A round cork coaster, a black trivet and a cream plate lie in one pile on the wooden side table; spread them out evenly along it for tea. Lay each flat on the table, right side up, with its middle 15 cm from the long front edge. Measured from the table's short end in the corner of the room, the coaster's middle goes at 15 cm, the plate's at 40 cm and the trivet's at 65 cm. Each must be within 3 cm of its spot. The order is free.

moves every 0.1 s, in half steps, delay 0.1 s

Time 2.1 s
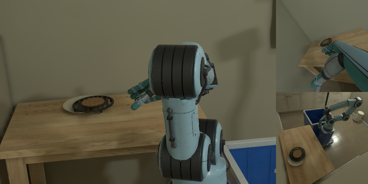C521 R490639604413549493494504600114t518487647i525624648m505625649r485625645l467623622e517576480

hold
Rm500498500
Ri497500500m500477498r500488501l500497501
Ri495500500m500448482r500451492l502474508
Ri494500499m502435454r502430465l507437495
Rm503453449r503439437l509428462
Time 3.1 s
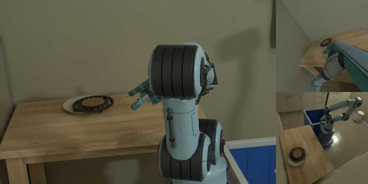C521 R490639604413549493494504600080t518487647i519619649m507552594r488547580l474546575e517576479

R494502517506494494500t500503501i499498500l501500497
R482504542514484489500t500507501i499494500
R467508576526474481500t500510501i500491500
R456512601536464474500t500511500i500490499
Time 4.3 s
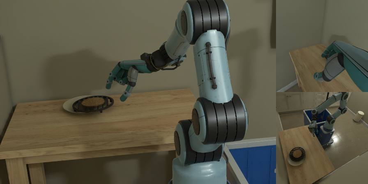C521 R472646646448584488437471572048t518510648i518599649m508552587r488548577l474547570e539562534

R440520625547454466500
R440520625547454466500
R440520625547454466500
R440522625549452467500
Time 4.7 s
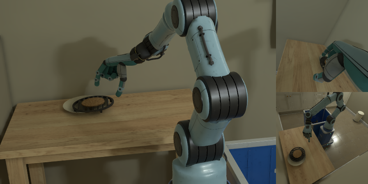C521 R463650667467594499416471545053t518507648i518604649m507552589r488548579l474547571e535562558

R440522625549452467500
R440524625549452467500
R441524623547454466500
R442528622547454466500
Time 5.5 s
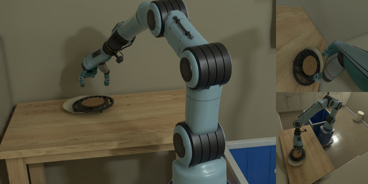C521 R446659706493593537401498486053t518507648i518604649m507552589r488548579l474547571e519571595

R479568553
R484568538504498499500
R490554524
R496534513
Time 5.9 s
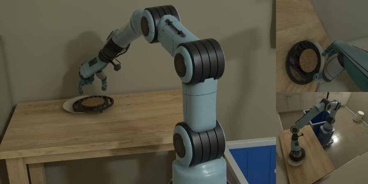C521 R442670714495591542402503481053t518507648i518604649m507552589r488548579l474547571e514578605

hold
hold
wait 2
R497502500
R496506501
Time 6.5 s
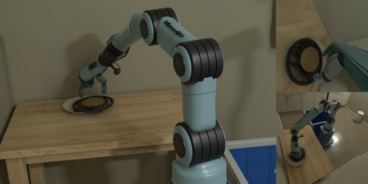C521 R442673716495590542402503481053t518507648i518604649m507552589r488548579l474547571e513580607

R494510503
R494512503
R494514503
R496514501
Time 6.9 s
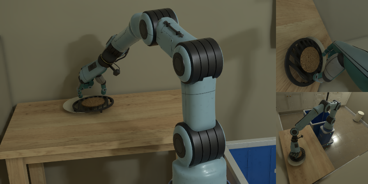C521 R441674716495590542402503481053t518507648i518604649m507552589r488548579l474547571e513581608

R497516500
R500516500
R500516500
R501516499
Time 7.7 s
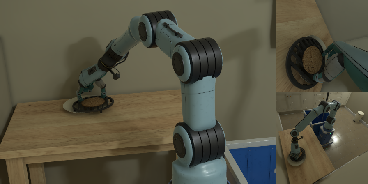C521 R441678716495590543402503481054t517507648i518604649m507552589r488548579l474547571e512583609

hold
hold
Ri500501500
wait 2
R501498496
R503498489
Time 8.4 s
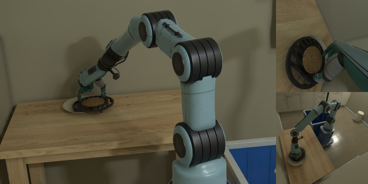C521 R441678716495590542402503481054t518507648i518605649m507552589r488548579l474547571e512583609

R505498479
R506498469
R508498453t500501500i500499500
R511498439t500505500i500495500m500500498r500500498l501500499
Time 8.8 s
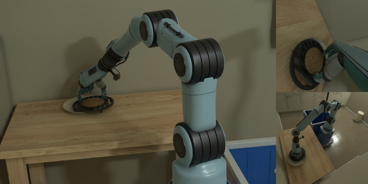C521 R441678713495590543402503481054t518507648i518605649m507552589r488548579l474547571e513582607

R513498430t501510500i501491500m500500496r500500496l501500497
R514498428t501507500i501493500
R514498434t501507500i501494500m500500496r500500496l501500497
R512500444t500505500i500495500m501500496r500500497l501501497
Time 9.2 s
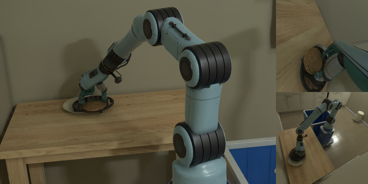C521 R443677702495590543402503481044t518513648i518599649m507552585r488547575l475547568e516578598

R508500459r500501497
R505502473i500497500m500500497l500501498
R502500484i500498500m500500499l500499500
R502500493m500500501r500501501l500499501
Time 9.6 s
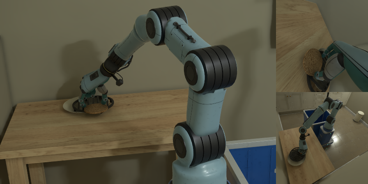C521 R445678695495590543402503481041t517515648i518596649m508552581r488548572l475548565e518576592

Rt501502500i500499500m500500503r500500502l500499502
Rt501501500m500500504r500500503l500500502
Rl500500502
Rm500500502r500500502
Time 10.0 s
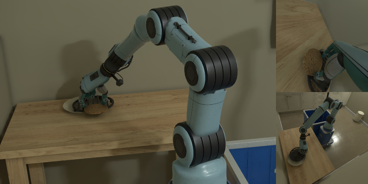C521 R445678695495590542402503481041t517515648i517596649m508552584r488548574l474547567e518576591

R500498500l501500501
R500494500i501500500m500500501r500500501l501500501
R501492499i501500500
R500492497t499500500i499500500m500500499r500500499l499500499
R503494494t499499500i499501500m500500499r500500499
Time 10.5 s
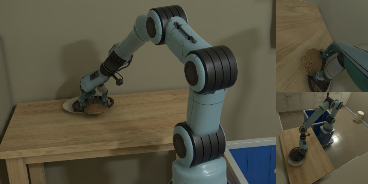C521 R445677694495590542402503481041t518516648i518596649m508552586r488548576l475547569e518576591

R503498492500498500500t500497500i500503500m500500501r500500501l499500500
R506500486500496500500t501494500i501506500m500500502l501500502
R506500483t501491500i501509500m500500503r500500502l501500502
R507498482497496500500t500489500i500510500r500500502
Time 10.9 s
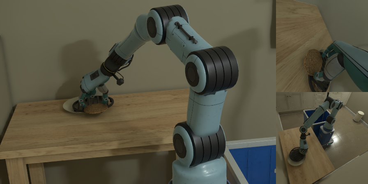C521 R446676693494590542402503480047t518512648i518601649m508552586r489548577l474547569e519575590

R506498480497496500500t500488500i500511500l501499501
R507498482497496500500t500488500i500511500
R507500482500496500500t500490500i500510500
R506500486500496500500
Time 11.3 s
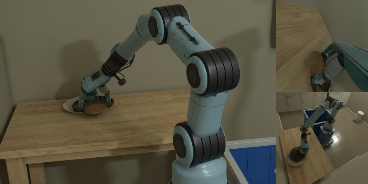C521 R447676690493591541403503478069t518497648i518615649m508552588r489548578l475546571e520575588

R504502490
R502502493
R501502496i500499500
hold
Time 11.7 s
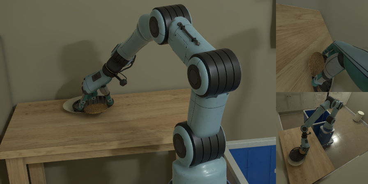C521 R447676688493591541403503476075t517493648i518619649m508552588r489548578l475546571e521575587

hold
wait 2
R499504499
R500510497
R500514497
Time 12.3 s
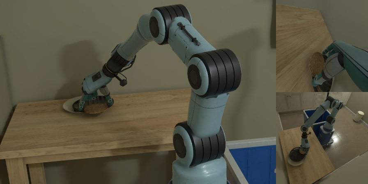C521 R447677688493591541403503476074t517493648i518618649m508552588r489548578l475546571e521575586

R499514499
R500514500
R500514500
hold
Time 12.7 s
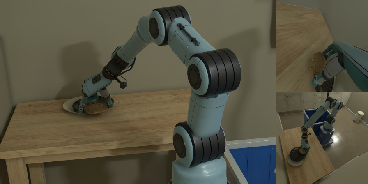C521 R447679688493591541403503476074t517493648i518618649m508552588r489548578l475546571e520575587

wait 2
Ri500499500
Rt500504500i500496500
Rt500507500i500492500
Rt500510500i500496500
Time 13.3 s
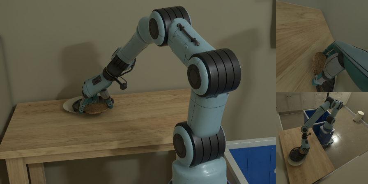C521 R447680688493591541403503476071t518495649i518615649m508552588r489548578l475546571e520576587

Rt500503500i500496500
Rt500501500
Rt500504501i500492501m500500498r500500498l500501498
Rt500511501i500489501m500500496r500500496l500500497
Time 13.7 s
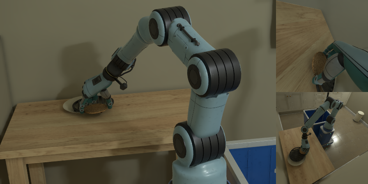C521 R447680688493591541403503476066t518498648i518612649m508552588r489548578l475546571e520576587

Ri500489501l501500497
Rt500513501i501488501m500500496r500500496l501501497
Rm500500496r500500497l501501497
Rm500500496r499500497l500501497
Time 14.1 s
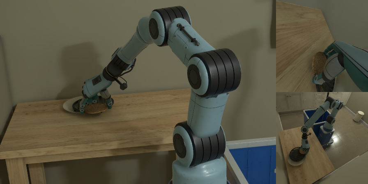C521 R447680688493591541403503476064t518499648i518610649m508552583r489548574l475547567e520576587

Ri500488501m500500496r499500497l500500497
Rm500500496r500501497
Rr500501497l500501497
R496490499m500501497r500501497
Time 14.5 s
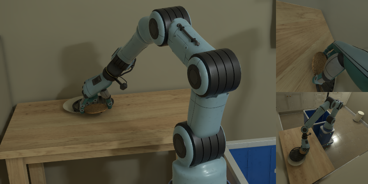C521 R447680688493591541403503476064t518499648i518610649m508552578r488548570l475548563e520576587

R489470494
R473458484500498500500m500501498r500501498l500501499
R450462468500496500500
R426478452499492501500
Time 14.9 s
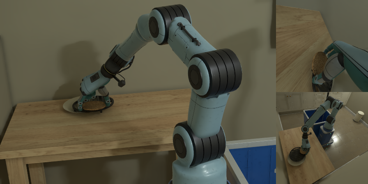C521 R445676686492591541403503476064t518499648i518610650m508553575r488549567l474549561e520574586

R406496440499490501500r499502499
R395504434500490503500
R388508430500490503500
R387508428500490503500
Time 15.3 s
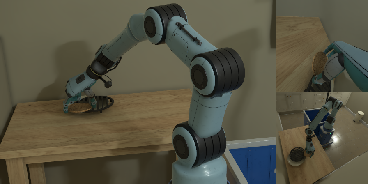C521 R430675677490591541404503471064t518499648i518610650m508553575r488551566l474549561e517573584

R387508428499488504500
R390508431499488504500
R395512434499488504500
R408516442
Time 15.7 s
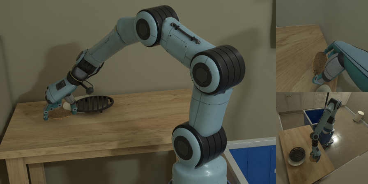C521 R411676666487591540406501465064t518499648i518610650m508553575r488551566l474549561e511574583

R427524453500494503500
R448532466500496503500
R464538477
R478536485
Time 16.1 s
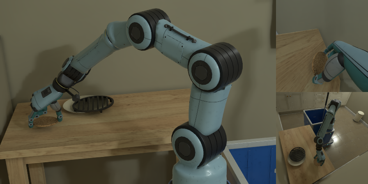C521 R400680658485591539407501462064t518499648i518610650m508553575r488551566l474549561e505576583

R487524493
hold
hold
hold
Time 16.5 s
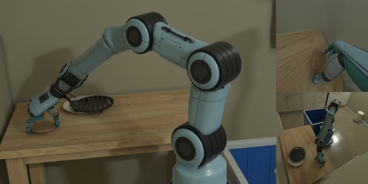C521 R397684657484591539408500462064t518499648i518610650m508553575r488551566l474549561e503579584

hold
R500500500
R500506500
R500510500
R500514500
R500514500
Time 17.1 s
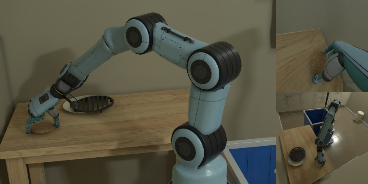C521 R397685657484591539408500462064t518499648i518610650m508553575r488551566l474549561e503580584

R500500500
hold
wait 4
Rt500507501i500494501
Rt500501500i500499500
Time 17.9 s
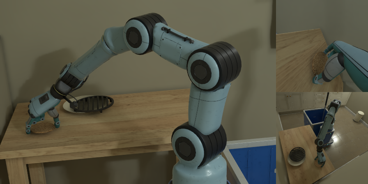C521 R397685657484591539408500462065t517499648i518610650m508553575r488551566l474549561e503580584

Rt500499500i500501500
hold
Rt500499500i500501500
Rt500499500i500501500
Rt500496500i500504500
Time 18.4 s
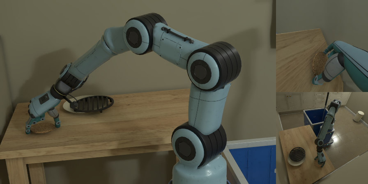C521 R397685657484591539408500462068t517497648i517612649m508553575r488551566l474549561e503580584

Rt500494500i500508500m500499506r500498505l500499502
Rm500498509r500498504l501498507
Rt501498500m500499510r500498508l500498505
Rm500500507r500499506
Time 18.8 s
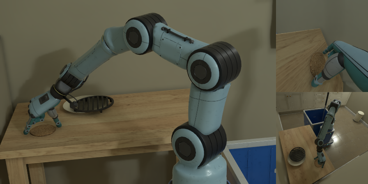C521 R397685657484591539408500462077t517491648i517620649m508552582r488549571l474548565e503580584

Rm500500505r500500504l501498503
Rr500500502l501499503
Rr500500503l501499503
hold
Rl500500502
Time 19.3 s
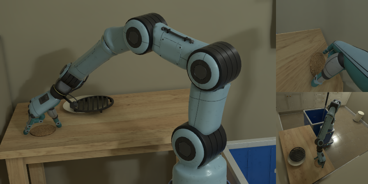C521 R397685657484591539408500462077t518491648i517620649m508551588r488548577l474546569e503580584

Rl500501501
hold
R501496499
R504474501
R513446507t500501500i501499500
R539430523496506510500t500505500i501495500
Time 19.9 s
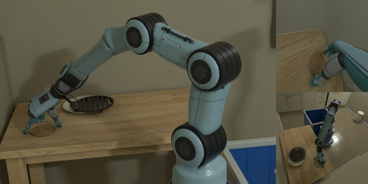C521 R397684657484591539408500462077t518491648i517620649m508551588r488548578l474547571e503579584

R570430538490514521500t500508500i500492500
R597440554484522529500t500510500i500490500
R612448564481526535500t500510500i500490500
R619456569479528536500t500511500i500490500e565498487
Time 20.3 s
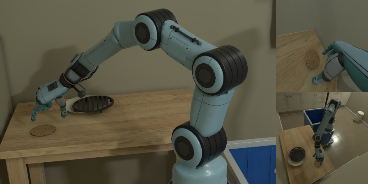C521 R406673662478591536406490468064t518499648i518611649m508551588r488548578l474547571e511576581

R622460569481528538500t500511500i500490500e558496491
R622468569481528538500t500510500i500489500e550490500
R622474569481528538500t500510500i500489500e541490508
R620484570479528536500t500509500i500489500
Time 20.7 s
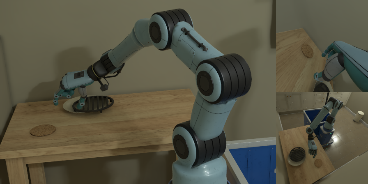C521 R425666672464588530407467484045t518512648i518598649m508551588r488548578l474547571e521576579

R619494569479528536500t500509500i500489500e531502523
R619508569479528536500t500509500i500489500e528506534
R620518567479528536500t500510500i500495500e527512540
R619528566481528535500t500510500i500495500
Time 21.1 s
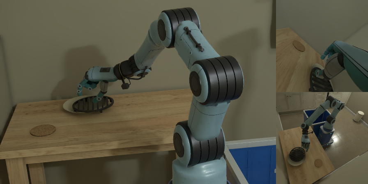C521 R443664683450582527415447503027t518523648i518585649m508551588r488548578l474547571e527576582

R615536565481528535500t500501499i500496499e527528554
R599538554484524529500t500504498i500490498m500500498r500500498l501500498e524520560
R580534545488520525500t500502500i500498500m500501500r500500501l501500500e522516554
R552524528493512515500t500503500i500499500r500499500
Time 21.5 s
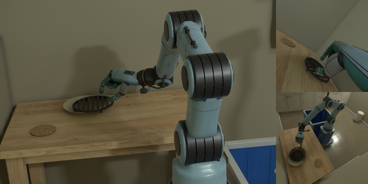C521 R462668694439574527429433522017t518530648i518578649m508551588r488548578l474547570e531580590

Rt500506499i500497499m500500499r500500499l500500499
Rt499500500i500501500m499500501r500500501l500500501
Rt500501500i500499500r500500501
Rt500504500i500497500m500500499r500500499l500500499
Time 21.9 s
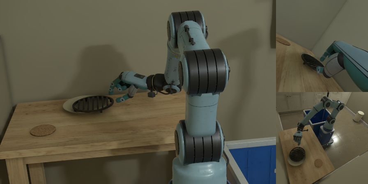C521 R468671697435571528435429527012t518534647i518576648m507552587r488548578l475547570e533581595

Rt500499500i499502500m500500501r500500501l501500500
R496508501t500498501i499503501r500500501
R490526504r500500501l500500501
R484542507
R481552510499500501500
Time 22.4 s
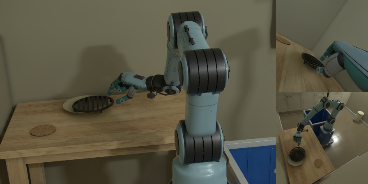C521 R467673698435571528435429527015t518533648i518579649m507552589r488548579l475546571e533582595

R479548509
R477536511
R474522511
R471512511
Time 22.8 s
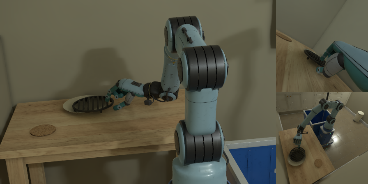C521 R464680699435571528435429528015t518533648i518579649m507552589r488548579l474546571e531586600

R474504511
R481502507
Rt500499500
hold
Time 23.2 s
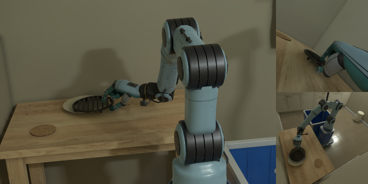C521 R460681701435571528435429528014t518534648i518579649m507552589r488548579l474546571e530588602

Rt500504500i500496500
R500500500t500505500i500494500
Ri501494500
Rt500505500i501493500
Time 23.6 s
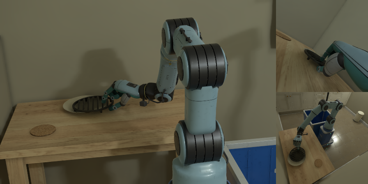C521 R460682701435571528435429528008t518537648i518575650m507552589r488548579l474546571e530588602

Rt500499500i501494500
Rt501506498i501493498m500500499
Rt502521493i503481492m500500497r500500497l501500498
Rt504534486i506470485m500500496r500500496l501501497
Rt504537484i506468484m500500496
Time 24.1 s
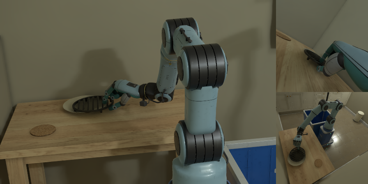C521 R460681701435570528435429528005t518538648i519570649m507552588r488548578l474547570e530588602

Rm500500496r500500496l501501497
Rt504534485i507468484m500500496l501501497
Ri506467484m500500496r500500497
Rt504533486m500500496r500501497l500500497
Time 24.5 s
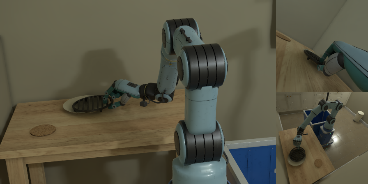C521 R460681701434569528436428527002t518541647i519570649m507552583r488548573l475548566e530588602

hold
R500502500m500500496r500501497l500500497
R503478497
R506450497m500500497r500501497l500501498
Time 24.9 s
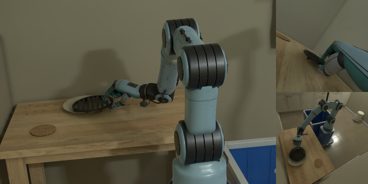C521 R460681701433569529437427527002t519541647i520570649m508552579r488549570l475548563e530588603

R509420495t503532486m500501498
R513402493
R519394490499500496500t503527488m500501499r499502499l500501499
R526394486
